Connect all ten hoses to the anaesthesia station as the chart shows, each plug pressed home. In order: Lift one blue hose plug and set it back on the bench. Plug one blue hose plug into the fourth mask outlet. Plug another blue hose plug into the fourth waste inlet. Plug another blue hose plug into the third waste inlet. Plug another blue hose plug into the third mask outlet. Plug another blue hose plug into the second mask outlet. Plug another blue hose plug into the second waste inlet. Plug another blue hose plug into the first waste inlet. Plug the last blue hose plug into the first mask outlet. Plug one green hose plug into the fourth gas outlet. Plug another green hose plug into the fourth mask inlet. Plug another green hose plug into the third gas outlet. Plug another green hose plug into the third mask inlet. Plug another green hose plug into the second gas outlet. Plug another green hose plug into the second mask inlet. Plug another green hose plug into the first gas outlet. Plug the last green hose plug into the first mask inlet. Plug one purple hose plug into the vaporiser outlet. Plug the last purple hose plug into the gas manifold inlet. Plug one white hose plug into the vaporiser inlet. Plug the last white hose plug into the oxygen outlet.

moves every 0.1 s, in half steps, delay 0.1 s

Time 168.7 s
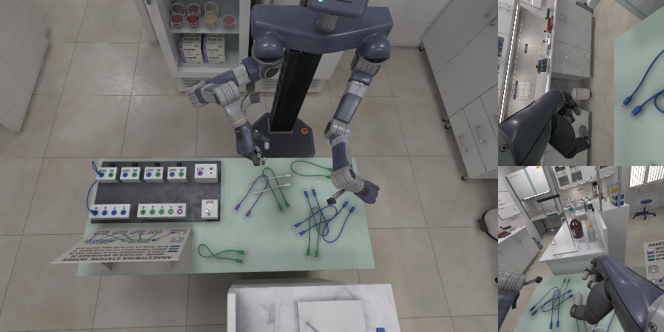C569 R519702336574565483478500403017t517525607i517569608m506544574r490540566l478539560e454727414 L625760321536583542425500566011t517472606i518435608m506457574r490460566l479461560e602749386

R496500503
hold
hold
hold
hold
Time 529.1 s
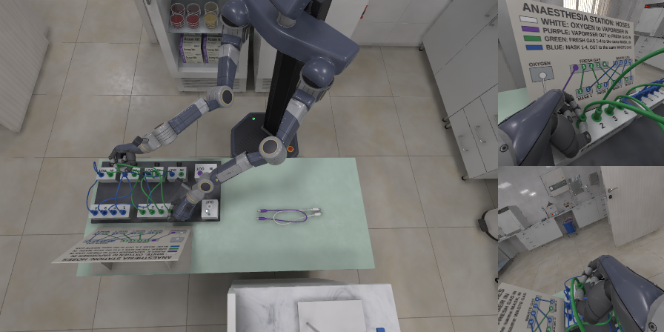C569 R382738332460554426412500548003t518533607i519557609m507545562r490543556l478541551e475734415 L420791304432573508515504599003t521466606i519442608m506455563r490457556l478458551e529728351

hold
hold
Lt499490495i501511495
L502498508t500499500i500501500
Lt500502500i500499500
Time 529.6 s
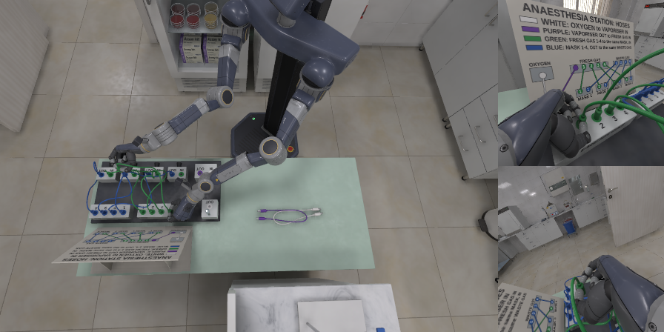C569 R382738332460554426412500548003t518533607i519557609m507545562r490543556l478541551e475734415 L420790304432573508515504599003t520466607i518442609m506455563r490457556l478458551e529728351

L503498507t501504501i501497499
L511488505t500505501i500497499
L519478503t499507500i499492500m500501502r500501502l500501501e520482485
L518482502t498504499i498492499m500501506r500502504l501502503e511484488
Lt498502499i499495500m500502507r500503505l501502506
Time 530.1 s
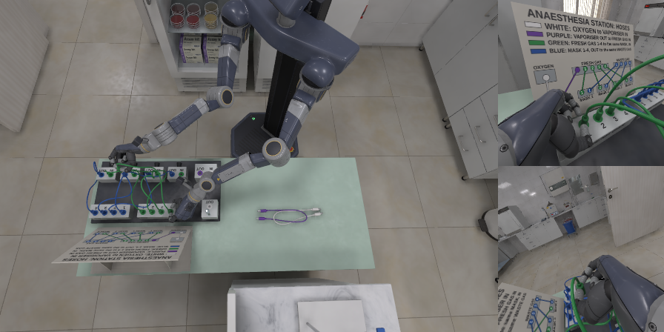C569 R382738332460554426412500548003t518533607i519557609m507545562r490543556l478541551e475734415 L423788304432573508515504599012t520473607i518435608m506456564r490457557l478459552e532725349

Lm500501507r500501506
Lt499500500i500501500m500500505
Lt499500500m500499504r500500503l500500502
Lr500500502l500500502
L512486501r500500502
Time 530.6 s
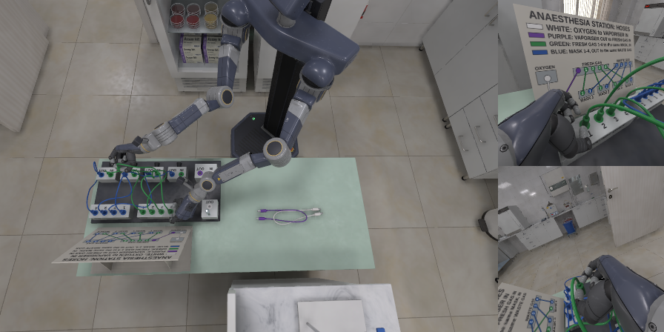C569 R382738332460554426412500548003t518533607i519557609m507545562r490543556l478541551e475734415 L423788304432573508515504599014t518473606i517433608m506456573r490459564l478461558e532724349

L527466499r500500502
L533440501
L525416502e538446480
R516500508501500498500 L521402505500504500500e531438482
R537506517504500498500 L527402511502506501500
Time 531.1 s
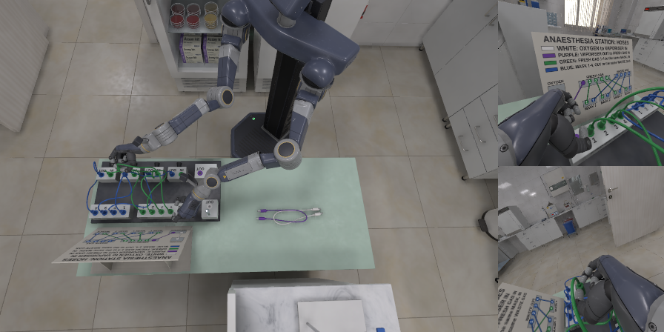C569 R383738332460554426412500548003t518533607i519557609m507545562r490543556l478541551e475734415 L429773303432573508515504599014t517473606i517433608m506456574r490459566l478460559e541717344

R561512524 L544414520502508504500e559442484
R582516529506500499500 L566436530502512504500e575448485
R593518534507500497500 L585454535502512504500e592462489
R595520535507502497500 L592470538502512504500e602472496
R593524534507502497500 L593478541502514504500
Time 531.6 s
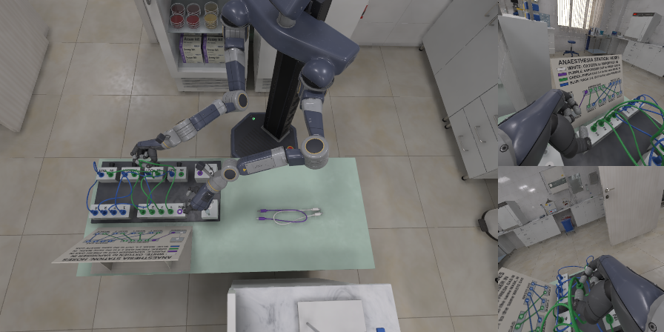C569 R403742339461558429412499547003t518533607i519557609m507545562r490543556l478541551e491744418 L446754310431570515524503597014t517473606i517433608m506456574r490459566l478460559e560702339

R590528534507500497500 L592480543503514502500
R582538532507500497500 L592482543505514503500
R571554526507500497500e543536536 L592480543504514505500e599488526
R551574520505500496500 L593480541504514505500e602494535
R527590511 L591480540505514503500e595492542
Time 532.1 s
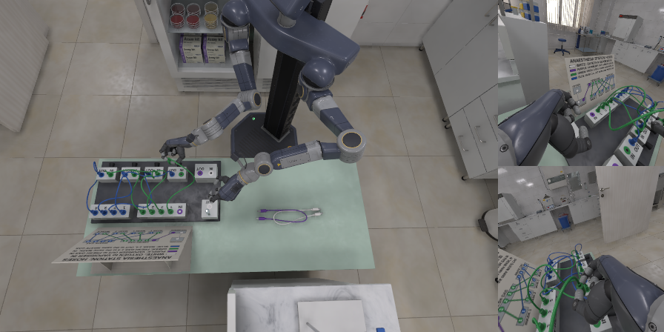C569 R426754347462563432412499547003t518533607i519557609m507545562r490543556l478541551e507755427 L472748321431568525535502594014t517473606i517433608m506456574r490459566l478460559e589697343

R507598504503500499500 L590480542503514502500e593492551
R501600503 L590480542502514504500
R498588503 L579482536502512504500
R501564503 L558486529503508502500
R501538503 L534490518502506501500
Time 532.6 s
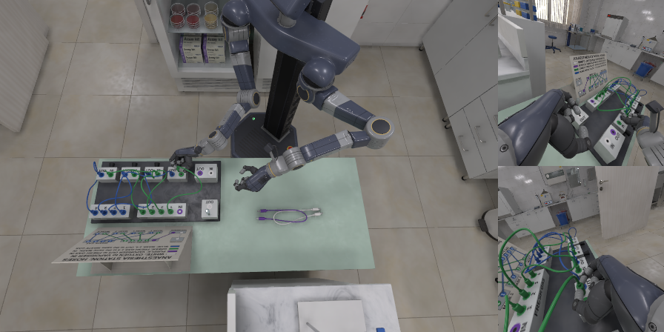C569 R427779348463565433412498548003t518533607i519557609m507545562r490543556l478541551e506765436 L496744330432565534545500589014t517473606i517433608m506456574r490459566l478460559e616698357

hold
L501498503
hold
R501498503 L501498503
hold
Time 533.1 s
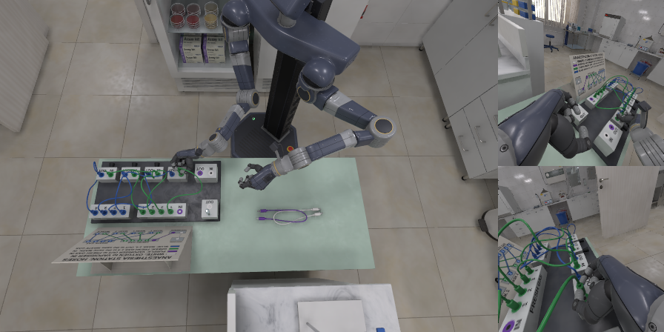C569 R427783348463565433412498547003t518533607i519557609m507545562r490543556l478541551e505766438 L499743332433565536547500588014t517473606i517433608m506456574r490459566l478460559e620703361

R501502503
R499510502498502499500
R497512501
R499510502498500499500
R501510503
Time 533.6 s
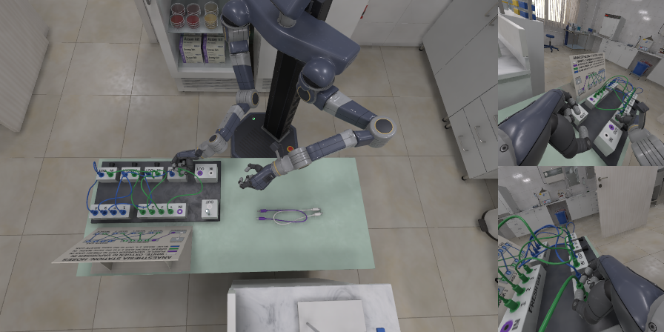C569 R427785347463564433412499548003t518533607i519557609m507545562r490543556l478541551e505767438 L499743332432565536547500588014t517473606i517433608m506456574r490459566l478460559e620703361

R501510503
R499508502
hold
hold
R501502503507500497500t501515493i504483486
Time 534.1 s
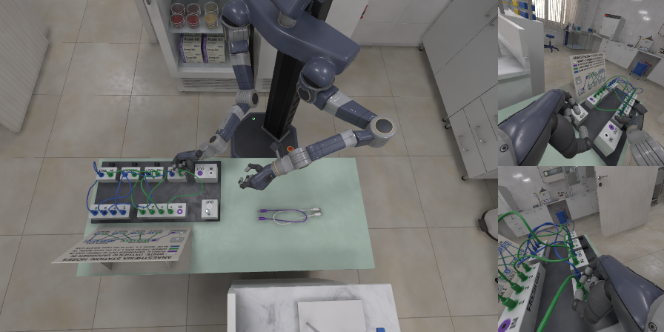C569 R427787347463564433412499548003t518533607i519557609m507545562r490543556l478541551e504767438 L499743332432565536547500588014t517473606i517433608m506456574r490459566l478460559e620703361

R502502504512500493500t500513494i503485488
R502504504513500492500t500511495i503486489
R502508504514500493500t500510496i503487490
Rt499509497i502488492
Rt499508497i502489492
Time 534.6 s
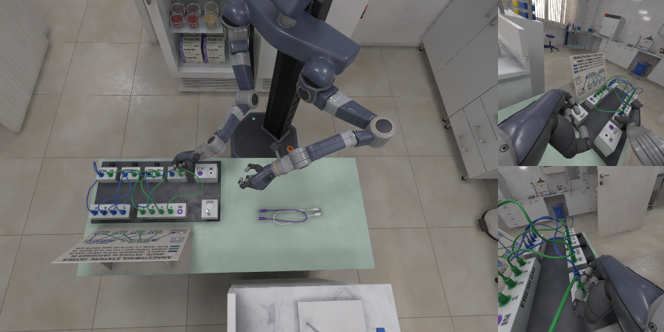C569 R428788348466573440412499548004t518532607i519557608m507545562r490543556l478541551e504764435 L499743332432565536547500588014t517473606i517433608m506456574r490459566l478460559e620703361

hold
Rt500507497i498490493
Ri495492494
Rt501509496i496490492m500500501
R501500503t502515493i502484489r500500501
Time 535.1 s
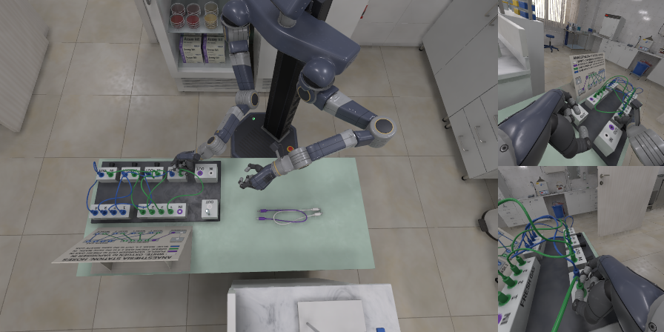C569 R428788348466573440412499548004t518532607i520557608m507545562r490543556l478541551e504764435 L499743332432565536547500588014t517473606i517433608m506456574r490459566l478460559e620703361

Rt502518491i503482487
R503508502
R503518502t502518490r500500499
R503522502
R502526501
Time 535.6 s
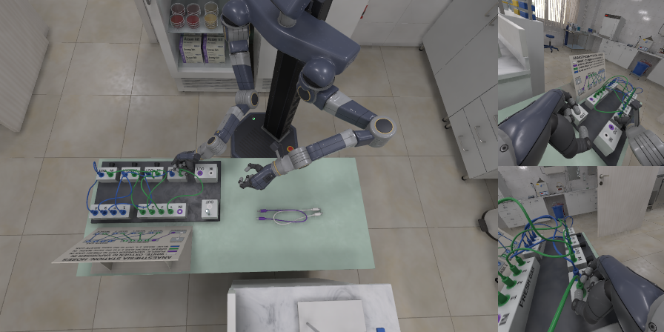C569 R428789348466572440412499548004t519532607i519557607m507545563r490543556l478541551e504764435 L499743332432565536547500588014t517473606i517433608m506456574r490459566l478460559e620703361

R502526501
hold
R503512502
R503504502
R503502502
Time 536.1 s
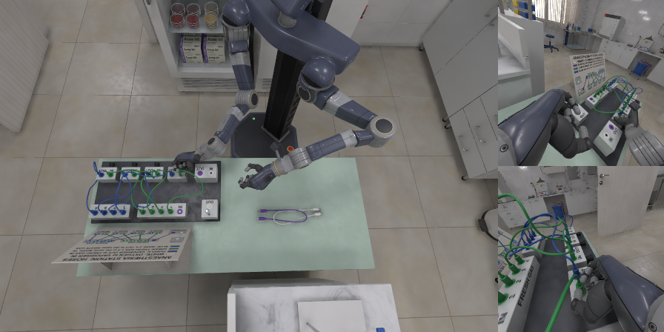C569 R428790348466572440412499548004t520532607i519557607m507545563r490543556l478541551e504765435 L499743332432565536547500588014t517473606i517433608m506456574r490459566l478460559e620703361

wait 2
R503502502t499510496i501490495
R503500502t500500499i500499500
R503500502t500498500i500501500
R502498504t500497500i500503499
R507488512t500496500i500504500
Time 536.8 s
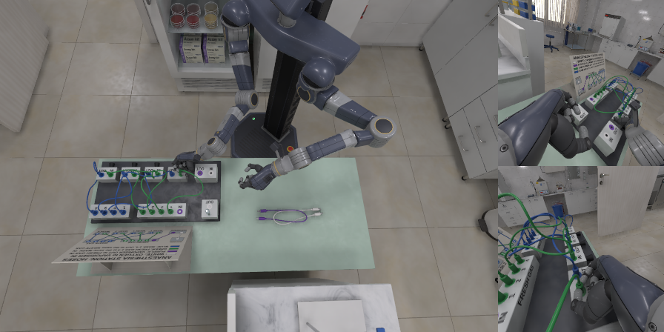C569 R428790348466573441412499548005t520531607i519558608m507545563r490543556l478541551e504765435 L499743332432565536547500588014t517473606i517433608m506456574r490459566l478460559e620703361

R509478518t499493500i499509500m500499503r500499502l500499501e517500507
R507484514t498497499m500499506r500497503l501497503
Rm500498507r500498506l500498505
Rm500499507r500499504
R499498502t499501500m500500505r500500503l500500502
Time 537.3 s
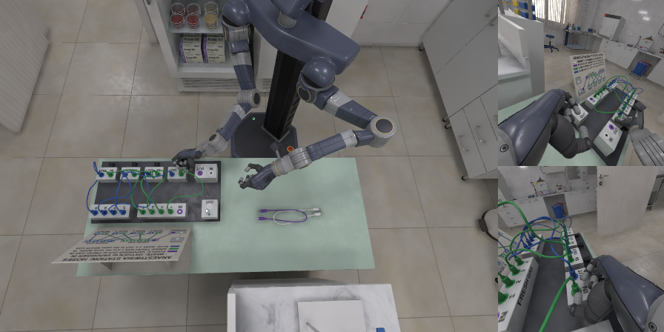C569 R429787350467573440412499548014t518526606i518567608m507543570r490540560l478539555e506765437 L499743332432565536547500588014t517473606i517433608m506456574r490459566l478460559e620703361

R502494504t499501500m500500504r500500505l501500504 L502498501t500502500i500498500
R507480514501498498500t499503499i500497499m500500501r500500504l501500503 L510498500
R515468524505494496500t500501500i499500500m500500501l501500503 L521498495
R519470522512484493500t500502499i500498499m499500500 L532498492
R522478515520476492500t500499500i500500501r500500501l500500501 L538498487e522532522
